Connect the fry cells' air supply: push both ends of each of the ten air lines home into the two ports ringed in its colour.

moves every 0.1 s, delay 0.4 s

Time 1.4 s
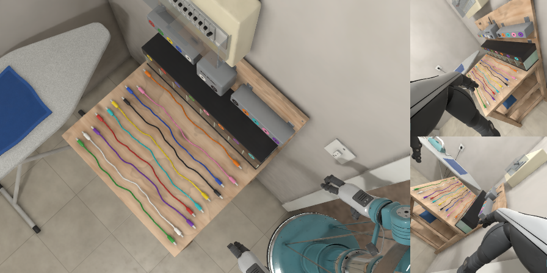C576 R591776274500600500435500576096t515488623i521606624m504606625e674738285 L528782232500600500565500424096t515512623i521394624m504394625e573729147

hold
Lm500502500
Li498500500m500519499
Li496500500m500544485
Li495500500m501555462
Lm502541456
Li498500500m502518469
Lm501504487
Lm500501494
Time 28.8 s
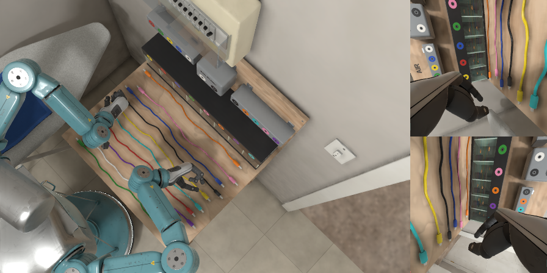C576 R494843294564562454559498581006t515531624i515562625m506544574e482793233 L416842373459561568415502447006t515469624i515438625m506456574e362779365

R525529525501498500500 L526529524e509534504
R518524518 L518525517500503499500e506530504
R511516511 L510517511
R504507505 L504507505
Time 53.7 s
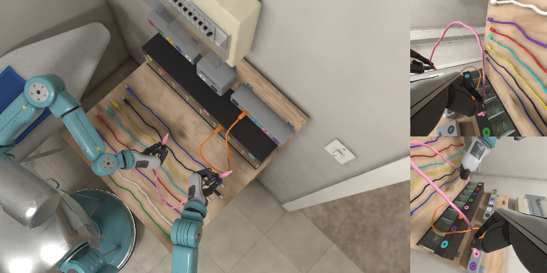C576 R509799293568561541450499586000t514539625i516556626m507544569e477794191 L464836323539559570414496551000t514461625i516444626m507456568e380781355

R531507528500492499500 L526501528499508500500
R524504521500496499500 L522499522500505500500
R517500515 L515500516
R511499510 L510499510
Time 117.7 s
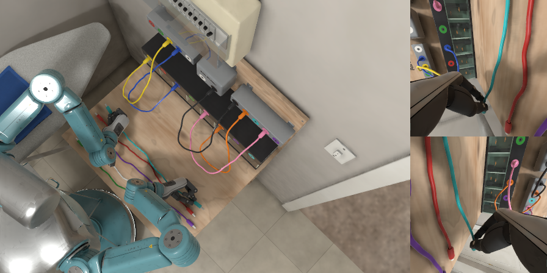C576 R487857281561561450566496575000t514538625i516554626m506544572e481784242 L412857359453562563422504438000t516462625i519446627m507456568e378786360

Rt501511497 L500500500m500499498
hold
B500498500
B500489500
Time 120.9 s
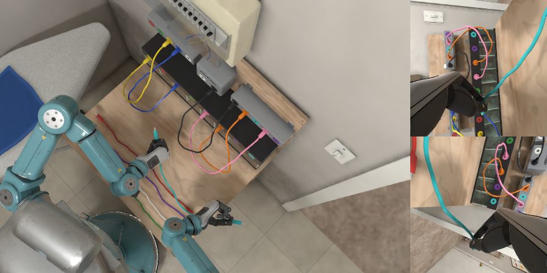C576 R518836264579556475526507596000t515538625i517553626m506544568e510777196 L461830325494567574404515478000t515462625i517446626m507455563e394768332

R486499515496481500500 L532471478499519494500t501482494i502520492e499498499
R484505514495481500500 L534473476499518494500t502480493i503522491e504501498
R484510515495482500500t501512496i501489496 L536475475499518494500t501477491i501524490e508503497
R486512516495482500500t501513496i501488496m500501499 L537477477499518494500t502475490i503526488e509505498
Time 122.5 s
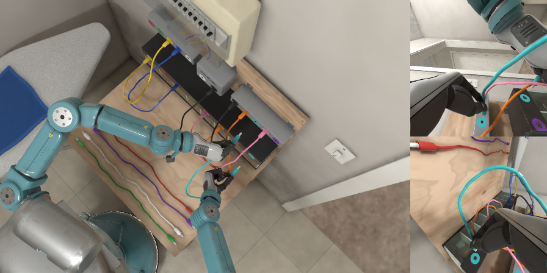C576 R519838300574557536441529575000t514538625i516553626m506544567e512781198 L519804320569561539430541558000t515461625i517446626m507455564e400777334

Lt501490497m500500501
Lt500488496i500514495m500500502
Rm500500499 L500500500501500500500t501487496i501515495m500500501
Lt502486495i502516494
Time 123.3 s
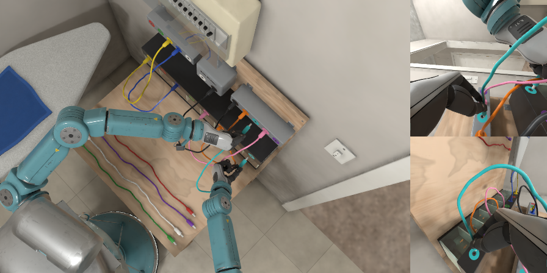C576 R525838306573557538439529573000t514538625i516554626m506544568e511781203 L525803326570561537432542560000t514462625i516446626m507455564e405770323

hold
hold
R505501501 L506500502499500500500
R509501502 L510497504
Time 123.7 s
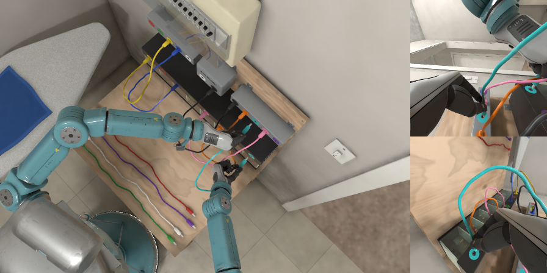C576 R525838306573557538439529573000t514538625i516554626m506544568e512781203 L526803326570560537432542560000t514462625i516446626m507455563e405770323

R508501502 L509495503
R504500502 L504497502501500500500
R502500503 L502499503
R502500503 L502500503e502504502
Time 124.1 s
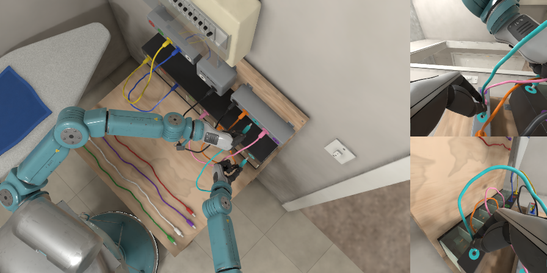C576 R526838306573557538439529573000t514538625i516554626m506544568e512781203 L526804327570561537432543560000t514462625i516446626m507455563e407770321

R503499504 L502503505
R502497506 L501505508
R502497505 L501503507t502490497i502512496
Lt501490497m500500502
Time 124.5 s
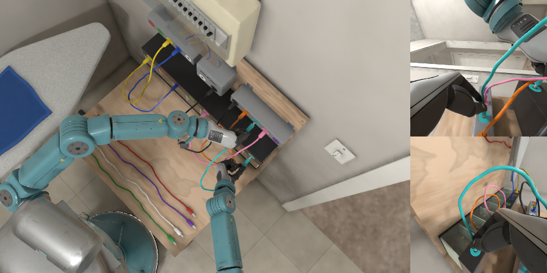C576 R529838307573557538439529573000t514538625i516554626m506544568e512782204 L529802328570560537432542560000t514462625i516446626m507455563e410769316

Lm500501503
Rm500500501 Lm500501504
Lm500501503
Rm500500502 Lm500500503
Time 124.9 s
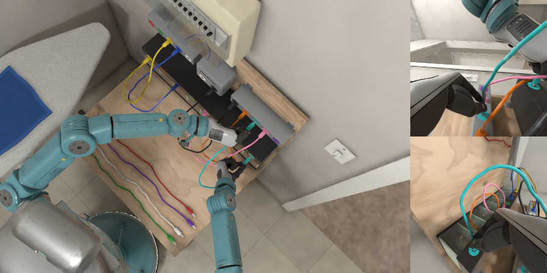C576 R529837308573557538439529573000t514538625i516554626m506544568e511781205 L529803329571560537432542560000t515462625i517446626m507455563e410771317

hold
R503500502501499498500 L502505503502499498500
R503501503503498496500 L502505503504498496500
R503502503504498495500 L502506501506499494500m500500501
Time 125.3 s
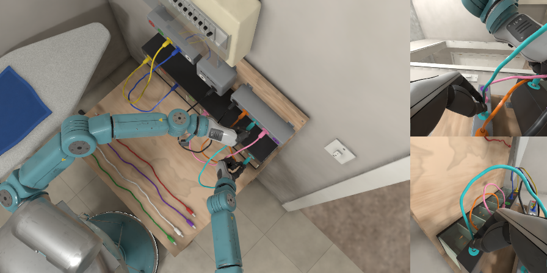C576 R529838308573557538439529573000t514538625i516554626m506544568e511781205 L529803329571560537432542560000t515462625i517446626m507456568e410771317

R504502503504497495500 L502503503507499493500e492546538
R504502503505497494500 L501501506508498492500
R504501503506497493500 L501499507509497491500
R505501503506496493500 L502501508509496490500
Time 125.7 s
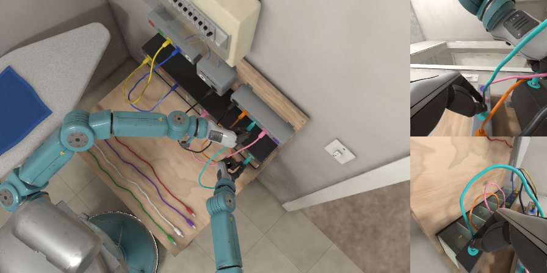C576 R529838308574554541438529573000t514538625i516554626m506544570e512782205 L529804329572556540433542561000t515462625i517446626m507456569e409774322

R506502505504497495500 L504502511507497492500
R509502506502499497500 L506503512
R511500508 L506503514
R513500510 L508505517
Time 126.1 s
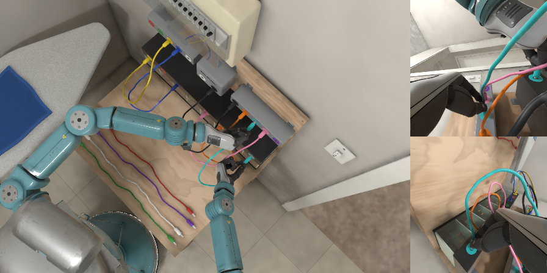C576 R529838309576544547438529573000t515538625i516554626m506544570e513786202 L529804329577543547437543565000t515462625i517446626m507456570e407792335

R515501510501500499500 L509505518501498500500
R516502510 L509505519
R515502510
L506505517500498500500
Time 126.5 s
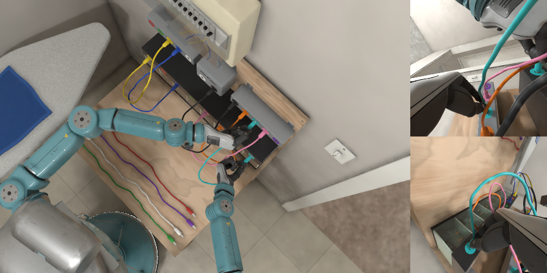C576 R530838310576541550437529572000t515538625i516553626m506544570e514789202 L530804330579536549439543566000t515462625i517446626m507456570e407800336

hold
hold
R510501507499501500500 L505504514499498501500
R508500506498501501500 L504503512498499503500
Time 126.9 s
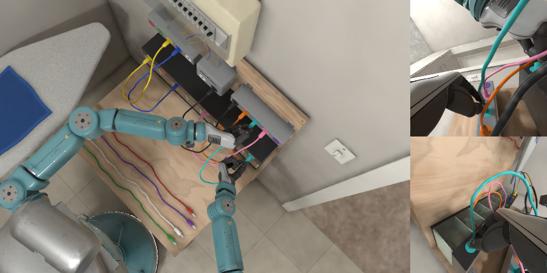C576 R531838310576541550437529572000t515538626i516553626m506544570e514789203 L531804331579536549439543567000t515462625i517446626m507456570e408800335

R505500504497502503500 L503502508496501505500
R502500502496502505500 L501501503495502506500
R500499501494503506500e495488506 L500501499494504508500
R499499500494503507500 L500500498493505508500
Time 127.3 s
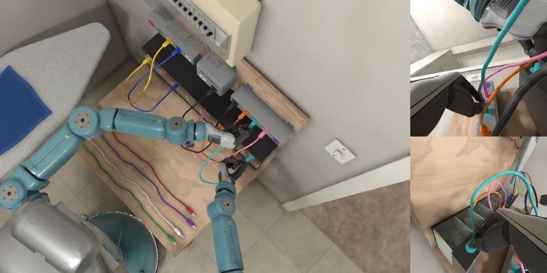C576 R531838310576542549437529572000t515538626i516553626m506544570e514789203 L531804331579537549439543566000t515462625i517446626m507456570e408800335

R499499500495502507500 L499498499493504507500
R498499500496502505500 L499498500495502505500t501489497
R498499500497501503500 L499498500497501503500t502488496i502514495m500500499
Ri502489496m500500499 Lt502487496i502515495m500500498
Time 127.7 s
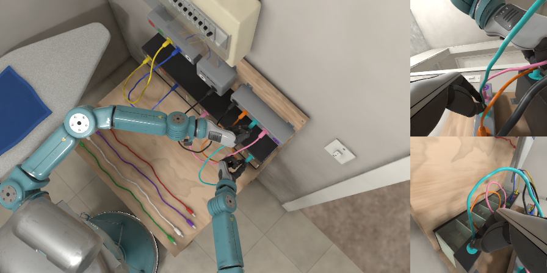C576 R530838310574552542438530572000t515538626i516554626m506544570e512783205 L530804331577549540438543566000t515462625i517446626m507456570e408782329

Rt501513496i502488496 Lt502486495i502516494
Ri502487496m500500498 Lt501485495i502517494m500500498
Rt502514495i503485495 Lt502484494i503518493
Rt502515495i503484495 Lt502483494i503519493
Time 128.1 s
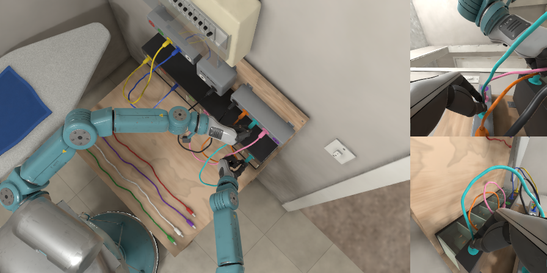C576 R530838310572557539437530572000t515538626i516554626m506544570e511781206 L530804331575555536438543565000t515462625i517446626m507456569e409776323

Rt502517494i503484494 Lt502482493i503520492m500500499
Lt500481493
R499501499t500512495i500488495m500500501 Lt497486495i496515494m500500501
R500501500t499502498i498499498m500499504 L500501499t498497498i497504498m500500505
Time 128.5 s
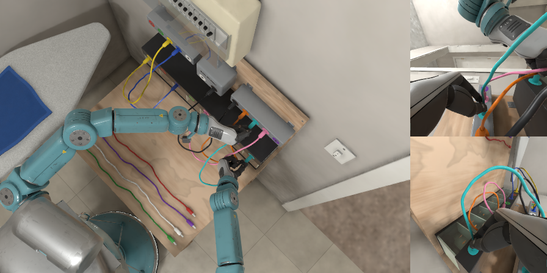C576 R530838310572557539437530572000t515538626i517553626m506544568e511781206 L530804331575555536437543565000t515462625i518446626m507456567e409775323

Rt499494499i497507499m500500506 Lt499505499i497493499m500500506
R499499500t501493500i499508499m500500505 Lt499507499i497491499m499500506
R496497498t501493500i499508500 L497498498t500507500i497490499
R494495495t500496500i499504500 L493496498t500504500i498495500m500500502
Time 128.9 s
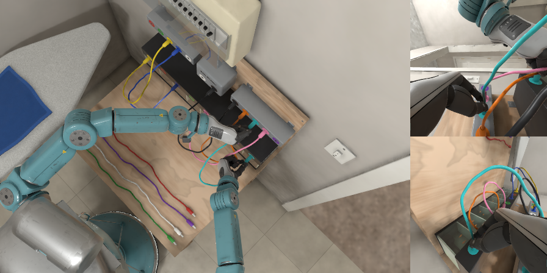C576 R530838310572557539437530572000t515538625i517554626m506544568e511781206 L530804331575555536437543565000t516462625i519446626m507456567e409775323

R489490489t500499500i500502500 L488496498t500501500
R484484483 L484495499
R482478477i500502500 L481494500
R481475473 L480495501
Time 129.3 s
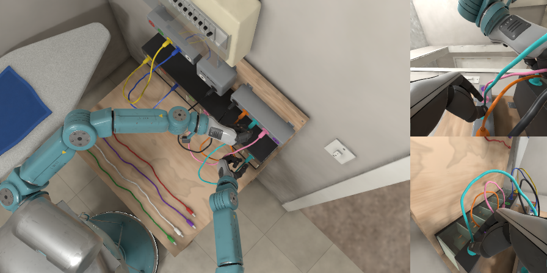C576 R529837309572558539437530572006t515531624i515562625m506544574e511781206 L530803330575555536438543565007t515469624i516438625m506456574e409775323

R480473472i500501501 L480497502
R479474472i500499500 L480497502
R481476473500501500500e496499473 L478498497500499501500
R483480475500503500500 L474498489500497502500
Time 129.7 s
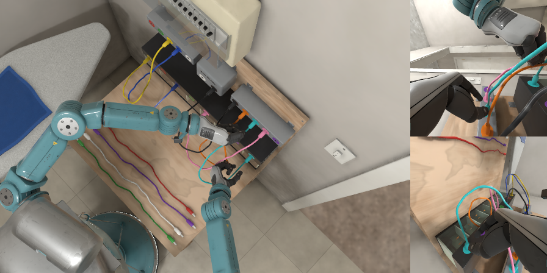C576 R523830301572557539437529572007t515531624i516563625m506544574e511778199 L523801330575555536437543565008t515469624i515437625m506456574e402773329

R485486479501505500500 L470499479500493503500
R487490483501507500500 L466498469500490503500
R489494485501508501500e500503494 L463498463500487504500e490498504
R490495486502509501500e501504496 L462499461500486504500e495485495
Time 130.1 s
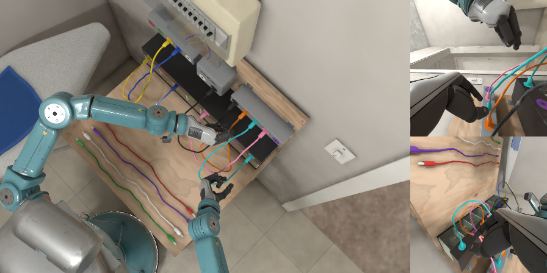C576 R514818288573557538439529573007t515531624i516562625m506544574e508776184 L512800328574556538436542564008t515469624i515437625m506456574e391776340

R491497487502509500500 L463501462500486504500e500481490
R491498488502510500500 L463504465500486505500e505479485
R493504491502512500500 L466510479500485506500e505482486
R496510493503514500500 L470516494500484506500e504485488
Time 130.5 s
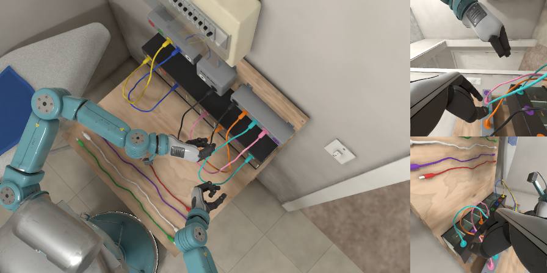C576 R509815282576557532446528579007t515531624i516562625m506544574e508776181 L499799316565559548425539553008t515469624i515437625m506456574e387779343

R498516496504516500500 L474523508500483506500e504493493
R500519498505518500500 L477526517500482506500e505499496
R501522499505519500500 L478529521500482506500e506503498
R502521500505519500500 L478528522501482505500e506502498
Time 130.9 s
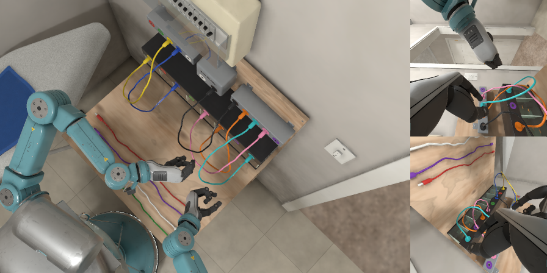C576 R506815277580556522459525588007t515531624i516562625m506544574e507776180 L483802305550562560414535537008t515469624i515437625m506456574e387771339

R501521499504519500500 L477529522501482505500e506503499
R501522499504519500500 L477529522500482506500e507502496
R502522499505518500500 L477529522500482506500e507503497
R502522499505518500500 L478528522500482506500e507505499
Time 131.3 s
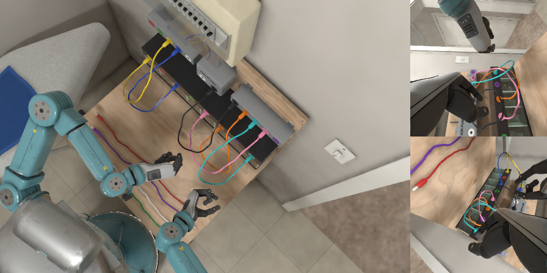C576 R507823275584555504484518597007t515531624i516562625m506544574e508774189 L472813312528566570405527513008t515469624i515437625m506456574e389770337

R502521499505519500500 L478528522500482505500e508510501
R502521499505519500500e495505534 L477528523500482505500e507513503
R502522498504519500500e495507531 L477529523500482505500e507508500
R502521498504518500500e497512529 L478529522500482506500e507503496
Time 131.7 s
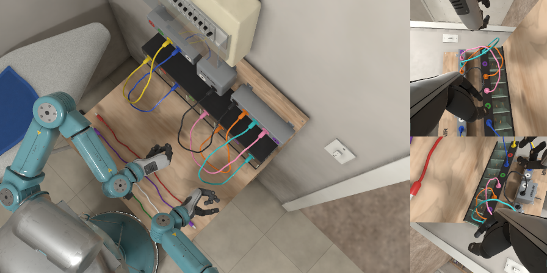C576 R507834274581555483514511598007t515531624i516562625m506544574e508775207 L460827323501567575403519484008t515469624i515437625m506456574e392772336

R503521498505518500500e498517526 L478528522500482505500e507508499
R503521498505519500500e498517524 L478528523500482505500e505515505
R502521499505518500500e495514523 L477528523500482505500e503518508
R501521498504517500500e493508522 L476528521500483505500e505512504
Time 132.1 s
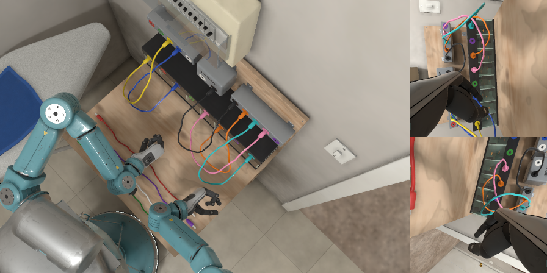C576 R508842273575557466538505592007t515531624i516562625m506544574e507777217 L450837331480566572408513462008t515469624i515437625m506456574e394775337

R496518492503514500500e491503519 L475524511500486504500e506505499
R488514485503511500500e491498515 L474518500500490503500e505503497
R480510479502506500500e489491513 L472512487500495502500e504505499
R475507476 L472509478500498501500
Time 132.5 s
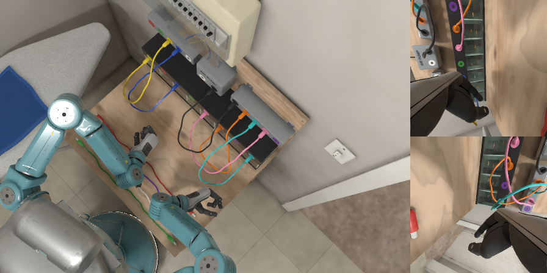C576 R508851271564560452561499579007t515531624i516562625m506544574e506784228 L440849341456564564421506439008t515469624i515437625m506456574e396780338

R478504479 L478505478
R485504485e491493508 L485503484e504503499
R493502493 L493501493
R497500498 L497501498
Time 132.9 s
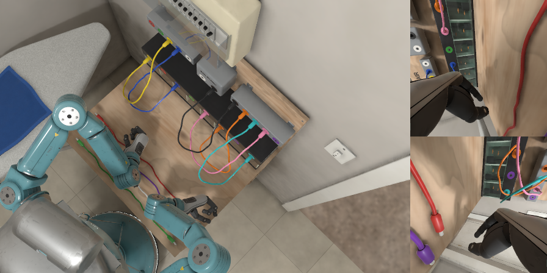C576 R501857263557561446571496570007t515531624i516562625m506544574e501783235 L426857337447562558429504430008t515469624i515437625m506456574e399783338

hold
L501500500
B500501500
B500509500
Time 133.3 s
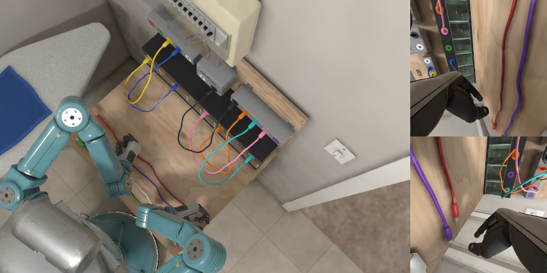C576 R497858259557561446571496570007t515531624i516562625m506544574e498781238 L422857333447562558429504430008t515469624i515437625m506456574e400784337

B500523500
B500538499
R498499502 B500547499
B500548499
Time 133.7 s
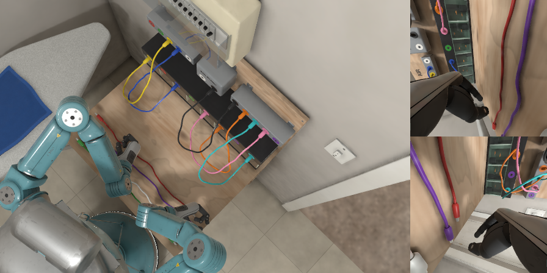C576 R497858259557562446571496570007t515531624i516562625m506544574e498781238 L422857333446561558429504430008t515469624i515437625m506456574e400784337

B500542499
B500529499
hold
hold
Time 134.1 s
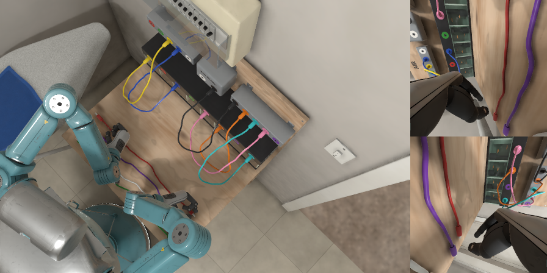C576 R485858271557561446571496570007t515531624i516562625m506544574e488781248 L410858345446562558429504430008t515469624i515437625m506456574e390784347

hold
hold
hold
hold
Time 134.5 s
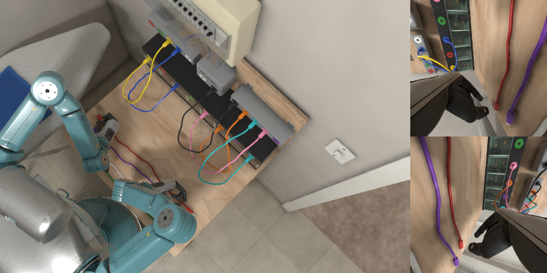C576 R477858278557561445571496570007t515531624i516562625m506544574e479781257 L403858353447562558429504430008t515469624i515437625m506456574e381784357

hold
R502506499 L498506502
R504512497 L496512504
R506517496500499500500 L495518505
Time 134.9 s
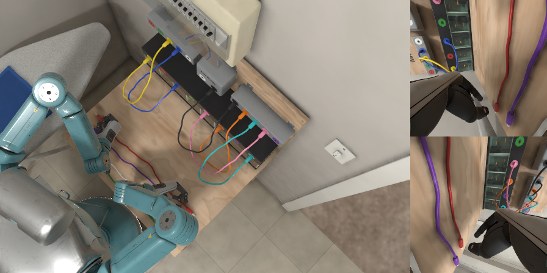C576 R478858277557561445571496570007t515531624i516562625m506544574e479781256 L404858352446562558429504430008t515469624i515437625m506456574e381784356

R506519495t500503500i500499500 L496520505t500497500i500503500
R504518496t500505500i500497500 L497518503t500495500i501505500
R502513498t500505500 L498513502i501505500
R501507499t500505500i500496500 L499507501t500496500i501505500
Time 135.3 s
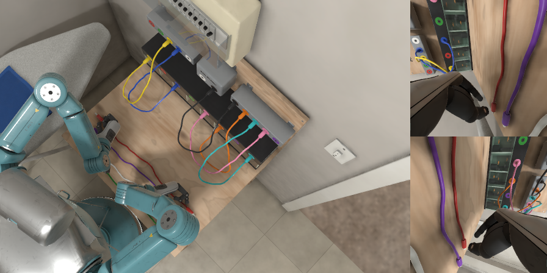C576 R479861276557561445571496570007t515531624i516562625m506544574e480783256 L402861353446562558429504430008t515469624i515437625m506456574e381786357

R500503500t500505500i500496500 L499503500t500496500i500505500
Rt501505500i500496500 Li500506500
Rt501506500i500495500 L500502500500500500500t501496500i501507499
R500502500t501503499i500498499 Lt501495500i501508498
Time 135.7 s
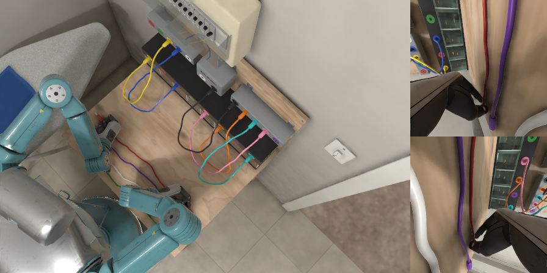C576 R481867275557561446571496571001t514535625i516560625m506544574e481788257 L401868354446561558429504430001t515465624i516442626m506456574e382791358

Rt502510497i501492497m500500499 Lt501499500i501505499
Rt502510497i502491497m500500498 Lt502492498i502511497m500500499
Rm500500497 Li502512496m500500497
Lt502491497
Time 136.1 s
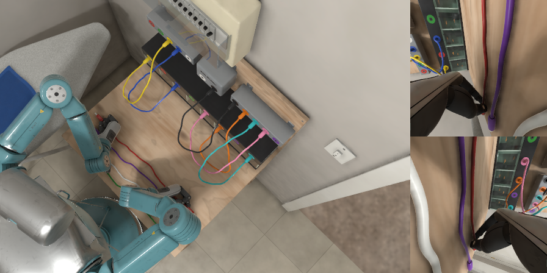C576 R480868275558561446571496571000t514539625i516557626m506544574e481788258 L401868354447561558429504430000t514462625i516445627m506456574e383792358

Lm500500497
R500498500m500500499 L500498500
R499492501500499501500 L500492499
R498482502500497500500 L501482498500502500500
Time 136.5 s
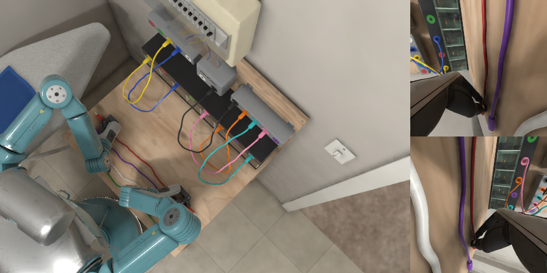C576 R481868275558561446571496571000t514540625i516557626m506544572e481788258 L401868354447561558429504430000t514462625i516445626m506456573e383792358

R497475502500495500500m500500499e497477491 L502474497500505500500m500500499e493478497
R497475501500494500500m500500498 L502475497500506500500m500500498e491477499
R497480501500494500500 L501480497500506500500m500500498e492482499
R498489501m500500498 L500489499m500500498
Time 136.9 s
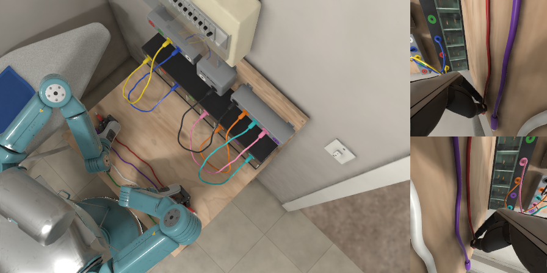C576 R480865276558562447570496571000t515540625i517557626m506544571e481787257 L401865354447561558428504430000t514462625i516445626m506456570e382791358

L500496500
hold
R501500500
hold
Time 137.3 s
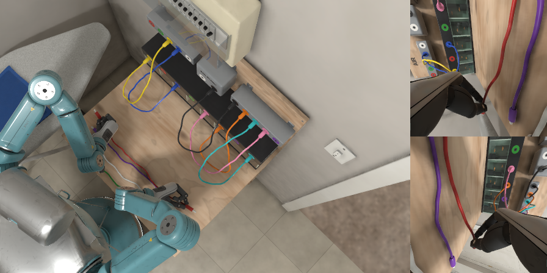C576 R479856276562562452564496577000t515540625i517557626m506544569e480779253 L402856353452562562423504437000t514462625i516445626m507456569e379782357

hold
R502495507500497500500 L504494504500503500500e496488497
R504488514500494500500 L509487510500507500500e490475494
R506479524500489500500 L515477518500511500500e477468498
R508472533500485500500 L520470524499515499500e462477509
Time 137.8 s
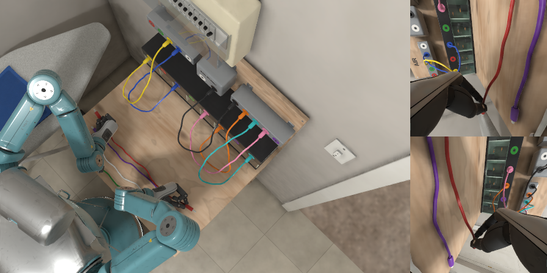C576 R479856276562562452564496577000t515540625i517557626m506544568e480778253 L402856353452561563423504437000t514462625i516445626m507456568e378781357

R505469539501483500500 L521465527499517499500
R497471540501483500500 L518464526500518499500
R485476540501483500500 L511465520500518499500e446493515
R474481539501483500500 L504466515500518499500m500500501e443507519
